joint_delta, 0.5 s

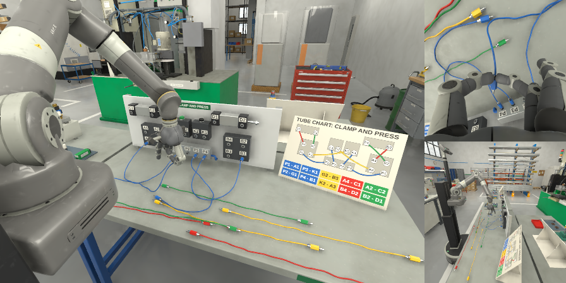R joints -30 53 -43 112 -109 -46 89, 554 -48 905, 1 0 -100, 62 78 1, 2, tips 0 -15 159, 30 94 176, 0 11 161, -30 95 176. Torso joints 875. Base. Camera -166 -378 1392, 87 19 -45, 21 -98 -2

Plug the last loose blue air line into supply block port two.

R548604554316460468326498t500515490i500501500m500476484r500500500 B500500500
